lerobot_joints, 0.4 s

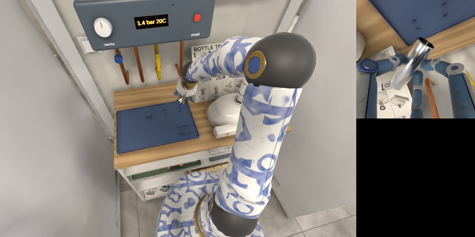R joints 24 23 33 114 -42 21 2, 589 28 142, 49 0 -87, 68 62 39, 26, tips 0 -28 146, 12 13 143, -13 13 143. Torso joints 497. Base. Camera 14 141 713, 60 -9 -80, -14 -99 0
{"j1.pos": 23.8, "j2.pos": 23.2, "j3.pos": 33.0, "j4.pos": 114.2, "j5.pos": -42.0, "j6.pos": 21.1, "j7.pos": 1.7, "grip.pos": 18, "thumb_x.pos": 0.0, "thumb_y.pos": -28.1, "thumb_z.pos": 146.4, "index_x.pos": 11.7, "index_y.pos": 12.7, "index_z.pos": 143.0, "middle_x.pos": -12.5, "middle_y.pos": 12.6, "middle_z.pos": 143.1, "t1.pos": 497.1, "forward.pos": 0.0, "left.pos": 0.0, "turn_left.pos": 0.0}

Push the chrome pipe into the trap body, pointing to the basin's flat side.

{"j1.pos": 50.3, "j2.pos": 18.8, "j3.pos": 50.6, "j4.pos": 116.9, "j5.pos": -36.0, "j6.pos": 26.6, "j7.pos": -39.8, "grip.pos": 8, "thumb_x.pos": 0.0, "thumb_y.pos": -17.1, "thumb_z.pos": 142.4, "index_x.pos": 10.7, "index_y.pos": 5.7, "index_z.pos": 141.0, "middle_x.pos": -11.5, "middle_y.pos": 6.6, "middle_z.pos": 141.1, "t1.pos": 497.2, "forward.pos": 0.0, "left.pos": 0.0, "turn_left.pos": 0.0}
